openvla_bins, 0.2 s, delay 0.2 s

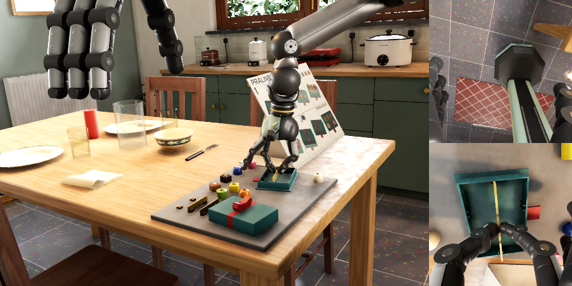R 164 65 1084, -3 94 35, -94 -14 31, 0, tips 0 -10 144, 23 82 143, 0 5 147, -23 82 143. L -78 -72 398, 7 96 28, 44 -28 85, 126, tips 0 76 145, 23 -74 147, 0 -74 147, -23 -74 147. Base. Camera 424, -7 -96 -28

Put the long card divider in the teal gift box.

129 132 129 126 128 129 0 128 128 128 128 128 128 128 128 128 128 128 128 128 128 128 128 128 128 255 128 128 128 128 128 128 128 128 128 128 128 128 128 128 128
